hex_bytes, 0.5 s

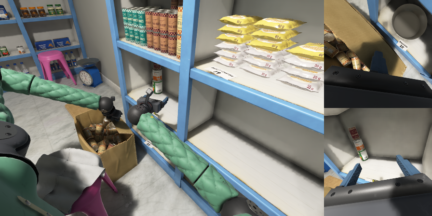R -31 458 775, 37 13 92, 93 0 -38, 94. L -307 699 900, 8 88 47, 95 8 -30, 0. Camera 1080, -1 56 83, 100 1 0

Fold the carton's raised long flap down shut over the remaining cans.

7FD7F68008018008002425D17469268018007FFFF8
